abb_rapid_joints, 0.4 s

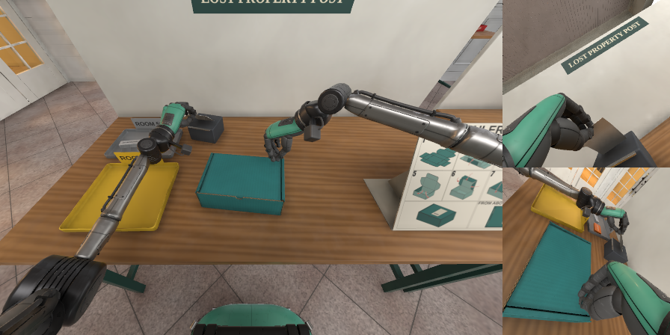R joints 87 46 -82 100 91 -56 -15, 524 -72 915, 0 -1 -100, 42 91 -1, 0, tips 14 41 123, 21 51 125, 4 49 125, -13 51 122, -27 53 109. L joints 35 23 -14 77 105 -7 -78, 733 221 931, 84 -23 -50, -48 14 -87, 0, tips 15 -43 123, 21 -54 125, 4 -53 125, -12 -49 121, -27 -51 109. Torso joints 228. Base. Head 0 39. Camera 147 0 1278, 68 0 -73, 0 -100 0
T_ROB_R: MoveAbsJ [87.4,46.5,-82.0,99.6,91.4,-55.9,-15.0], vmax, fine, tool0;
T_ROB_R: g_MoveTo 0.0;
T_ROB_R: Set_thumb [14.4,41.3,123.3];
T_ROB_R: Set_index [21.2,51.2,125.3];
T_ROB_R: Set_middle [3.6,49.4,125.3];
T_ROB_R: Set_ring [-12.6,51.1,121.9];
T_ROB_R: Set_little [-27.5,52.8,109.0];
T_ROB_L: MoveAbsJ [34.5,22.7,-14.4,77.3,105.2,-7.5,-77.6], vmax, fine, tool0;
T_ROB_L: g_MoveTo 0.0;
T_ROB_L: Set_thumb [15.5,-43.2,123.4];
T_ROB_L: Set_index [21.1,-53.7,124.9];
T_ROB_L: Set_middle [3.9,-52.7,124.8];
T_ROB_L: Set_ring [-11.8,-49.3,120.6];
T_ROB_L: Set_little [-27.1,-50.9,109.5];
Set_torso [228.1];
Set_base [0.0,0.0,0.0];
Set_head [0.1,39.1];

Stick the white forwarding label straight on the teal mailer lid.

T_ROB_R: MoveAbsJ [87.4,46.5,-82.0,99.6,91.4,-55.9,-15.1], vmax, fine, tool0;
T_ROB_R: Set_thumb [15.4,44.5,122.2];
T_ROB_R: Set_index [20.6,48.6,124.5];
T_ROB_R: Set_middle [3.8,48.6,124.5];
T_ROB_R: Set_ring [-12.6,51.5,121.9];
T_ROB_R: Set_little [-27.5,53.0,108.9];
T_ROB_L: MoveAbsJ [42.4,47.4,-44.9,96.3,128.4,20.4,-74.3], vmax, fine, tool0;
T_ROB_L: Set_thumb [17.4,-60.2,116.4];
T_ROB_L: Set_index [20.2,-42.7,120.0];
T_ROB_L: Set_middle [4.4,-46.0,121.3];
T_ROB_L: Set_ring [-11.7,-49.6,120.5];
T_ROB_L: Set_little [-27.0,-50.8,109.5];
Set_base [-0.1,0.0,0.0];
